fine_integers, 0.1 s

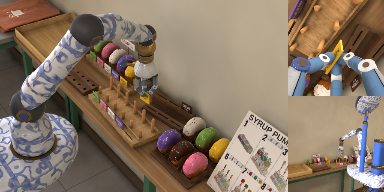R 519 -29 146, 1 -3 -100, 100 9 1, 2, tips 0 -11 147, 6 5 147, -6 5 147. Base. Camera -319 -1092 1170, 49 62 -61, 80 -60 3
51939,-2887,14587,21027,22982,-198,199,0,-1112,14710,632,469,14694,-643,474,14675,0,0,0

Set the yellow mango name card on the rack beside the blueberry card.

47315,-5061,14692,21547,22370,-480,48,0,-431,14408,-22,-110,14292,-118,49,14338,16,0,4
